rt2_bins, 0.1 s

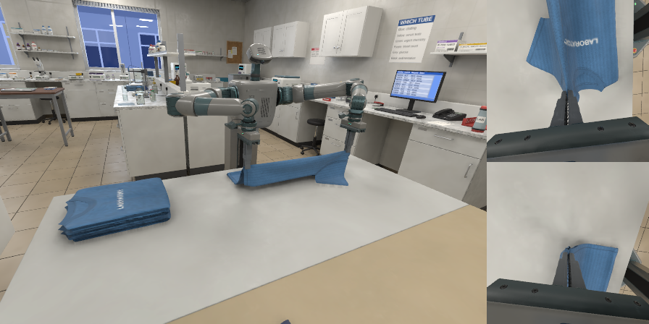R 608 -308 133, 0 0 -100, -100 0 0, 4. L 603 315 134, 0 -1 -100, -100 0 0, 3. Base. Camera 1477 -746 555, -83 40 -38, 42 91 4

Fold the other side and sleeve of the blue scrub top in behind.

0 121 128 137 128 128 128 247 121 128 137 128 128 128 248 128 128 128
